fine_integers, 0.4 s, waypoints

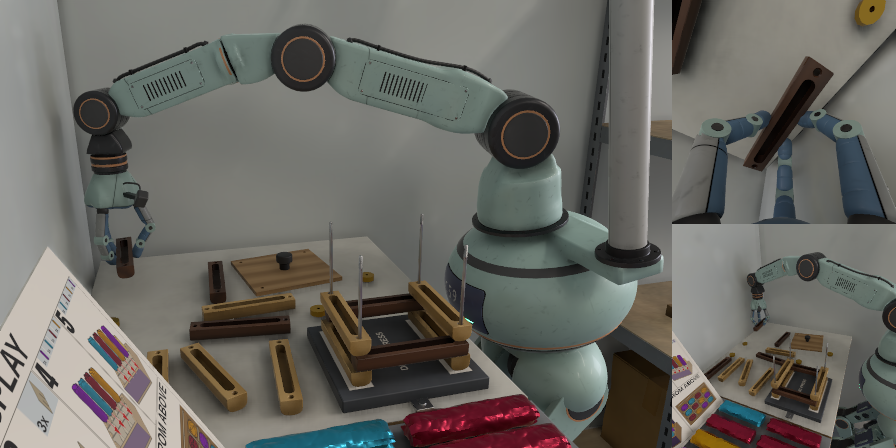R 638 -175 72, 0 0 -100, 100 6 0, 33, tips 0 -25 146, 21 13 146, -20 13 146. Base. Camera 537 885 444, -26 -92 -31, -96 27 0
63849,-17490,7238,-21463,-22891,14,3330,0,-2529,14613,2083,1303,14644,-2018,1315,14595,0,0,0

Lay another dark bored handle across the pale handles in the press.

53650,-8724,12064,-16484,-26662,54,1859,0,-746,13790,1522,34,14213,-1631,153,14219,-3,0,-1
